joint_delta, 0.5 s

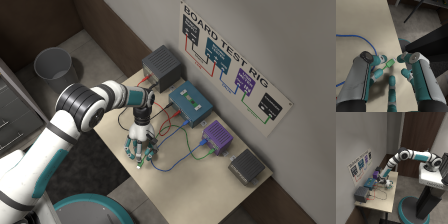R joints -24 73 79 160 -67 94, 481 103 50, -40 -51 -76, -60 77 -20, 48, tips 0 -32 146, 30 -10 147, 19 26 147, -19 26 147, -30 -10 146. Torso joints 842. Base. Camera 385 -274 1369, 20 33 -92, 85 -53 -1

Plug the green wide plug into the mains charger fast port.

R509546470493462516499t500500500i499500500m499499500r500500500l500500500 B500500500
